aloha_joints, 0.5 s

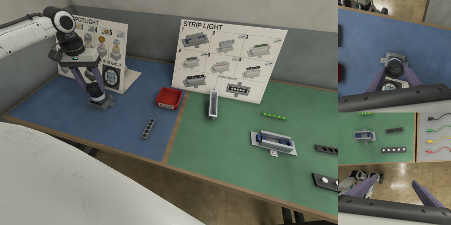R joints 112 81 -84 109 -76 115 -148, 351 -420 256, 0 0 -100, 0 -100 0, 128. L joints 58 81 -56 87 85 -92 -146, 413 538 83, 0 0 -100, -49 87 0, 58. Torso joints 331. Base. Head 28 50. Camera 138 36 496, 57 30 -77, 47 -88 0
[1.013, 1.411, -0.973, 1.526, 1.484, -1.611, -2.542, 0.45, 1.956, 1.418, -1.460, 1.911, -1.335, 2.010, -2.591, 1.00, 0.331, 0.000, 0.000, 0.000, 0.487, 0.873]

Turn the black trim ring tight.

[1.004, 1.411, -0.963, 1.526, 1.483, -1.612, -2.995, 0.38, 1.956, 1.418, -1.460, 1.911, -1.335, 2.010, -2.591, 1.00, 0.331, 0.000, 0.000, 0.000, 0.487, 0.873]
